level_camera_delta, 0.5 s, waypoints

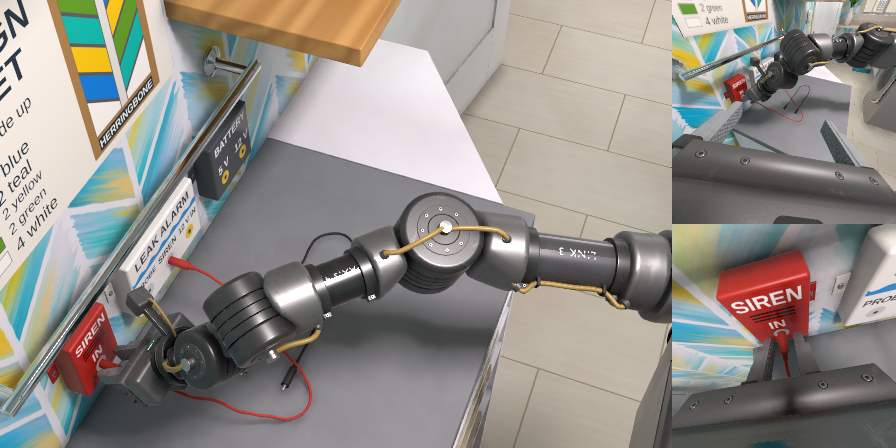R -304 1038 648, -72 62 31, 39 0 92, 28. L -133 864 369, -6 30 95, 98 20 0, 110. Camera 2020, -1 76 65, 100 2 0

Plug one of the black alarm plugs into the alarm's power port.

R530485495500501500500 L500499499
